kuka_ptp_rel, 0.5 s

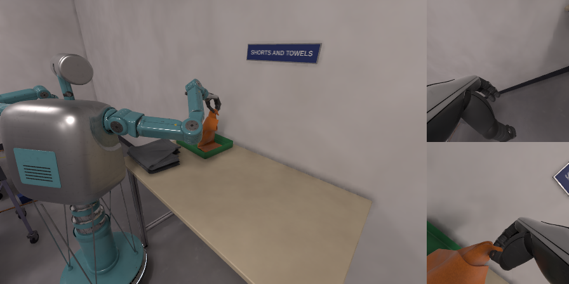R joints 17 81 24 109 47 -87 46, 475 -587 1115, 23 -20 -95, 72 -62 31, 3, tips 16 41 122, 18 60 125, 4 57 124. L joints 96 93 -77 123 77 -59 26, 464 403 1012, 9 -1 -100, -99 12 -9, 68, tips 15 -5 124, 21 -88 125, 4 -88 125. Torso joints 255. Base. Camera -651 -742 1438, 90 13 -42, 15 -99 2

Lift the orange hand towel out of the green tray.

R: PTP_REL {A1 3.02, A2 0.83, A3 6.11, A4 3.06, A5 -0.59, A6 -6.60, A7 -2.14}
R: GRIP(0.0)
L: GRIP(67.2)
